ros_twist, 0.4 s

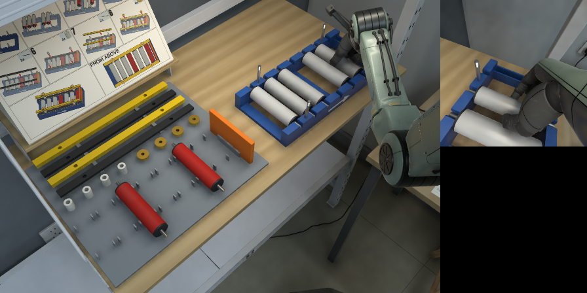R 676 -64 50, 23 29 -93, 57 -81 -11, 18, tips 21 32 148, 20 84 150, 8 54 76, -14 52 67. Base. Camera -195 378 855, 60 -7 -80, -12 -99 -1

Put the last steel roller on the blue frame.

twist: {linear: {x: 0.001, y: -0.001, z: 0.034}, angular: {x: 0.00, y: 0.00, z: 0.00}}
gripper: {position: 0.022}
thumb: {thumb_x: 0.001, thumb_y: -0.005, thumb_z: 0.000}
index: {index_x: 0.000, index_y: 0.006, index_z: 0.001}
middle: {middle_x: 0.000, middle_y: 0.000, middle_z: 0.000}
ring: {ring_x: 0.000, ring_y: 0.000, ring_z: 0.000}
cmd_vel: {linear: {x: 0.000, y: 0.000}, angular: {z: 0.000}}
